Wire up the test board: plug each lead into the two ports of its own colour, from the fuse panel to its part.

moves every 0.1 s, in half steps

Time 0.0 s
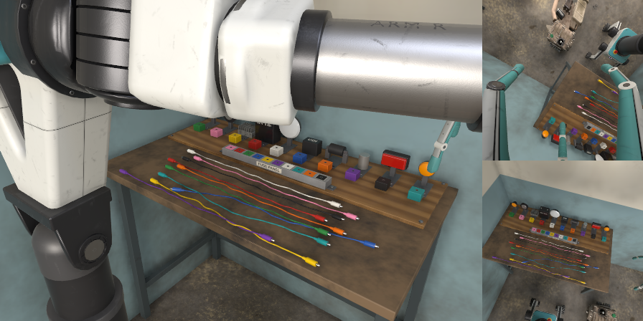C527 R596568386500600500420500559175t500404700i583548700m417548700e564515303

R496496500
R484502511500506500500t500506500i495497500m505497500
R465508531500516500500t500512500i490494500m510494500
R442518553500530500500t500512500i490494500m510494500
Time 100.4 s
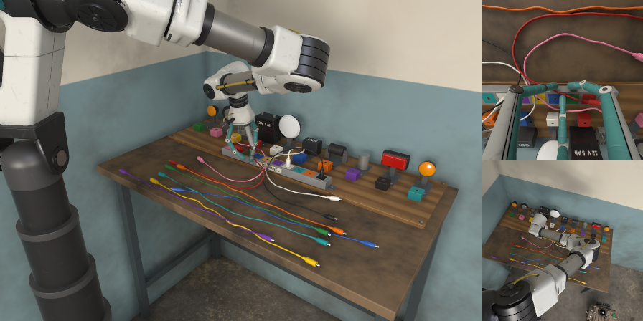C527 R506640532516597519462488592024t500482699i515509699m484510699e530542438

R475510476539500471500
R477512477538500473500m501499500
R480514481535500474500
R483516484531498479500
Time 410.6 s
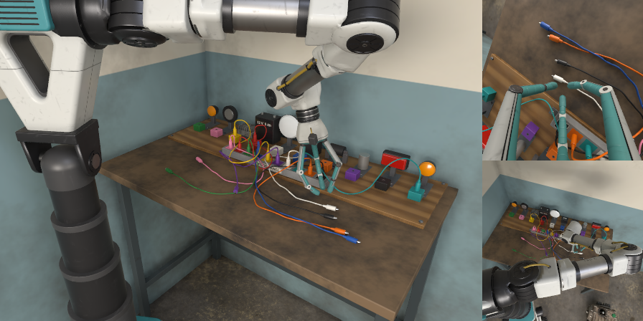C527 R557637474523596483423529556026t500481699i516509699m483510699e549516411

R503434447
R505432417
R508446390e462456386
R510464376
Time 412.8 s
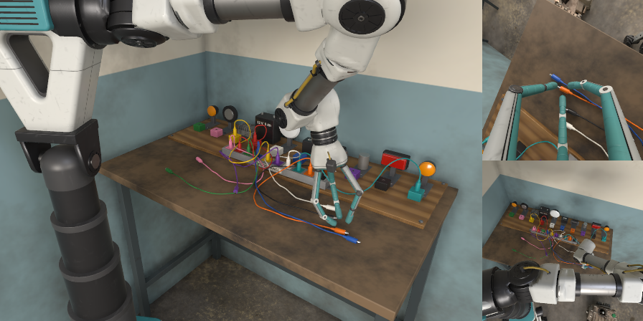C527 R561638440523596483423529556026t500481699i516509699m483510699e540505385

R518520484499502497500t500510497i487493496m513493496
R525530478497502497500t500502500i498499500m502499500
R525534478497502497500t500506499i492496498m508496498
R518532484t500519493i478487490m522487490
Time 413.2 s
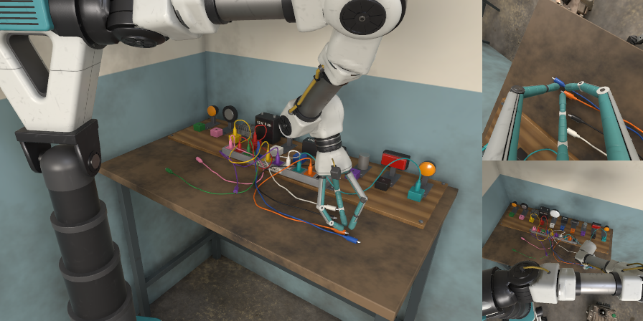C527 R564641437524595482423530557013t500485698i510506698m489506698e541506387

R514526488t500502499i497498499m503498499
R507520494t500492503i509505504m492505504
R502516496i509506504
R498514499t500496502m494504502
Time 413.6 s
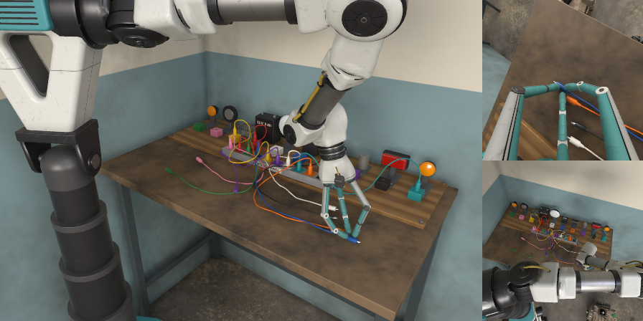C527 R566646435525595481424531557014t500485699i512506699m489506699e542507389

R498514499
R502512496
R504508495
R508508492m498502501
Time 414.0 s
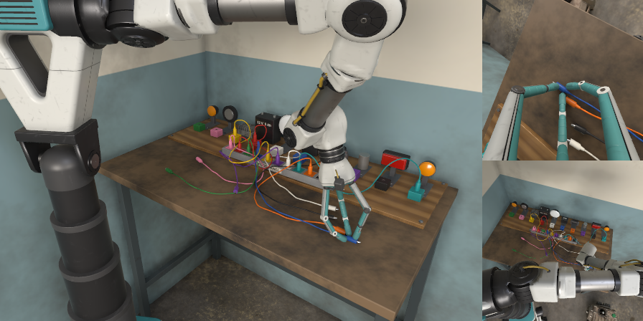C527 R567647435525595481424532557016t500485699i513507700m488506699e543507390

R508508491
R508508492m498502502
Rt500498502m498502501
hold
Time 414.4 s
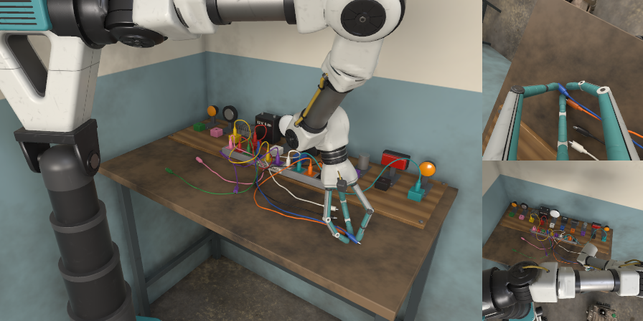C527 R568648434525595481424532557019t500484699i513507700m486508700e543507390

Rt500500501m500500499
hold
Rm501499500
Ri497498500m502498500
R499506497497500497500i495497500m504498500
